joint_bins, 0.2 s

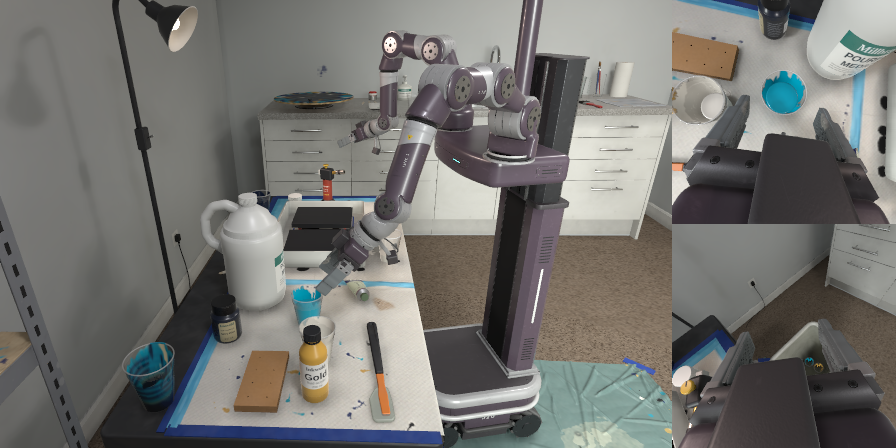R joints 50 28 44 109 0 -63 0, 359 -547 212, 57 -68 -46, -77 -64 0, 86. L joints 31 56 19 80 -74 -27 38, 583 387 131, 65 -13 -75, -20 -98 -1, 86. Torso joints 766. Base. Camera 682 1255 648, -13 -90 -41, -99 15 -2

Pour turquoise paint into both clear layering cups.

128 128 128 128 128 128 128 234 128 128 128 128 128 128 128 233 128 128 128 128
